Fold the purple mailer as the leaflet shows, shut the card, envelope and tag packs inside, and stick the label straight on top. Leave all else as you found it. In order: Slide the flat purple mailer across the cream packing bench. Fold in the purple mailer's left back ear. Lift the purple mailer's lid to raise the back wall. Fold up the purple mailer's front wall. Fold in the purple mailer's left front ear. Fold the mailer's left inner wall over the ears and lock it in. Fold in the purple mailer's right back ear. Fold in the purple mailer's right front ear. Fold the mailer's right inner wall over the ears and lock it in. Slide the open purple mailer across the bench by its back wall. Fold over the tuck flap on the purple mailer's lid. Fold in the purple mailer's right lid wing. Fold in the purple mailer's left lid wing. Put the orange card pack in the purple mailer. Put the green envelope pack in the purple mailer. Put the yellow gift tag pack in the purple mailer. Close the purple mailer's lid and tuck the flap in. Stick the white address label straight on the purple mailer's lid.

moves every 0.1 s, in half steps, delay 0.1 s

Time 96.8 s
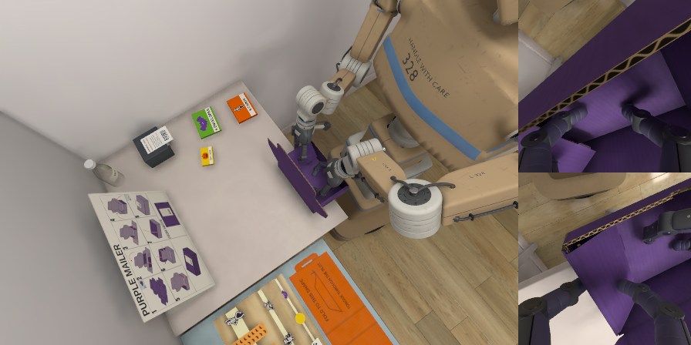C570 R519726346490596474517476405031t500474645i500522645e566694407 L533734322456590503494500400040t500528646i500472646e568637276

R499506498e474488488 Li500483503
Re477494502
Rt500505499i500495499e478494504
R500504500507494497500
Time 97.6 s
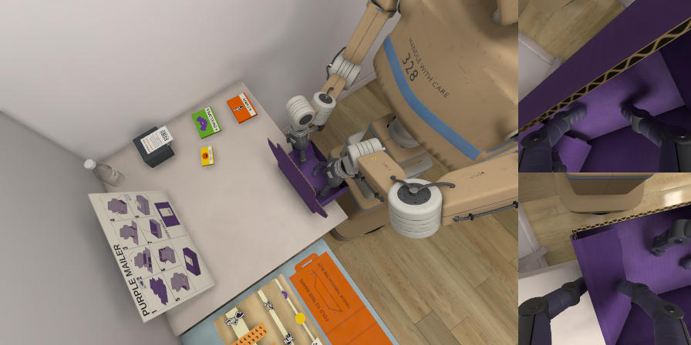C570 R518728346502599488532488406028t500476645i500520645e556689401 L533734322456590503494500400040t500528646i500471647e568637277

Rt500506499i500494499
Rt500506499i500492499
R503506501505494502500t500507499i500490498
R504512500513486505500t500509498i500489497
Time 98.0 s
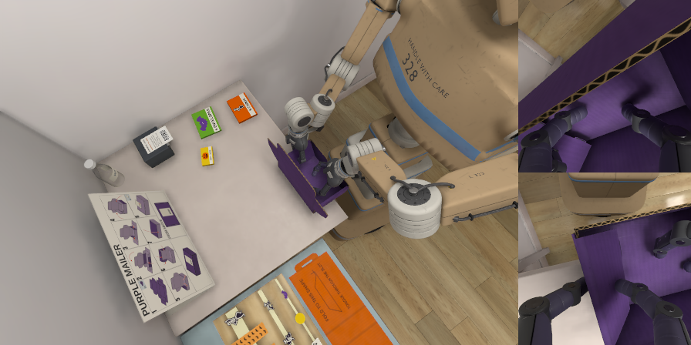C570 R518728346503599489532488406026t500477645i500519645e555688401 L533734322456590503494500400040t500528646i500472647e568637277

R505516497519478509500t500510497i500489496
R509520496522476509500t500511497i500489497
R510520498520478510500t500512497 Lt500505501
R510518498517480508500t500508498i500499501
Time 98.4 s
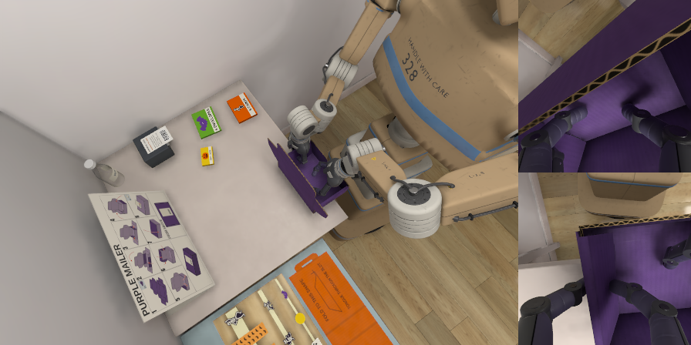C570 R518730346498600501544501410016t500479645i500511643e553687399 L533734322456590503494500400040t500528646i500472647e568637277

R507520501513484505500t500514495i500493498
R505516502508490503500t500515495i500491497
R503512505t500516495i500486495
R501512506t500517494i500485494
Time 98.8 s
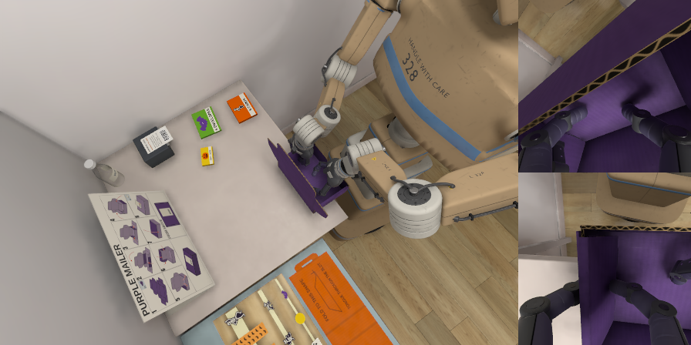C570 R519731346493599510553512416018t500478645i500512643e551685398 L533734322456590503494500400040t500528646i500472647e568637277

R500512509t500518494i500483493
Ri500482493
R500510509t500518494i500481492
Rt500519493i500480491
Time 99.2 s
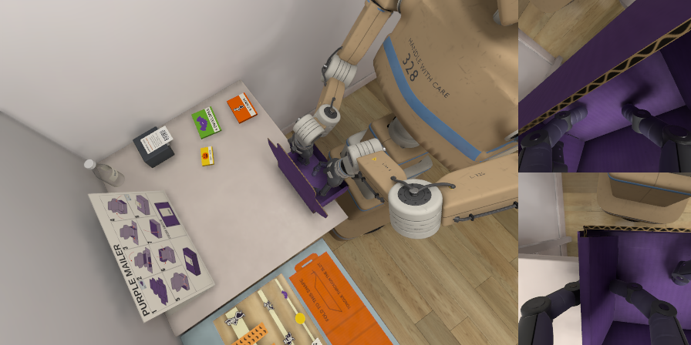C570 R518731346493599509553512416017t500479645i500512643e551686399 L533734322456590503494500400040t500528646i500472647e568637277

Ri500478490
Rt500519492i500477489
Rt500520492i500476488
hold
